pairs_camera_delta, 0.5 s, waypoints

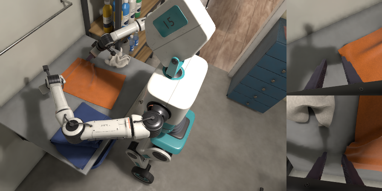R -359 -266 1329, -58 22 79, -46 71 -53, 45. L -549 -42 1156, -47 10 88, 73 -52 44, 46. Base. Camera 1201, 12 -54 -83

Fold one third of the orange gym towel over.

R: position x=+9 y=-10 z=-9 | L: position x=+0 y=+3 z=-18 rotation rx=-0.1 ry=-0.1 rz=+0.1 | base forward=+0 left=+0 turn_left=+0.0
